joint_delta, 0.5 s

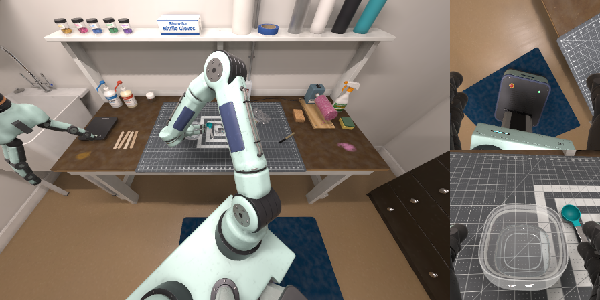R joints 10 37 15 120 -136 78 -152, 649 -381 862, 52 -61 -60, -76 -65 0, 148, tips 0 -86 177, 15 84 179, -15 84 179. L joints -32 29 -14 74 -44 103 97, 591 112 1118, 0 0 -100, 31 -95 0, 152, tips 0 92 177, 15 -91 178, -15 -91 178. Torso joints 424. Camera 24 -54 1507, 43 -43 -79, -71 -70 0

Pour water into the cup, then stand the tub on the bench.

R512531483480471486521485t500507499i500492499m500492499 L500500500500500501500500
